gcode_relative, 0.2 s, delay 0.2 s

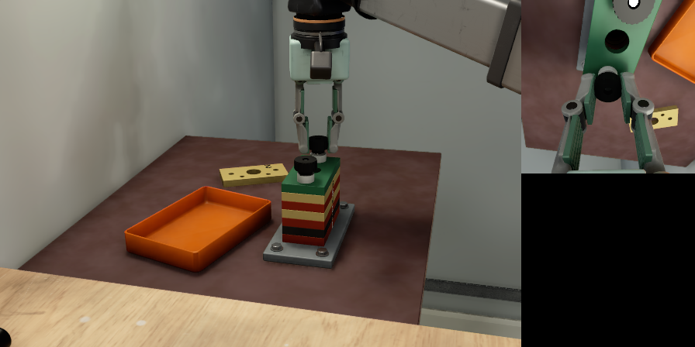R 676 -443 119, 1 -1 -100, 96 29 0, 24. Base. Camera 490 371 399, 29 -89 -36, -95 -30 -3

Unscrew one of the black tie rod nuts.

G91 G1 X0.7 Y0.3 Z0.1 A0.2 B-0.1 C24.0 S19.4
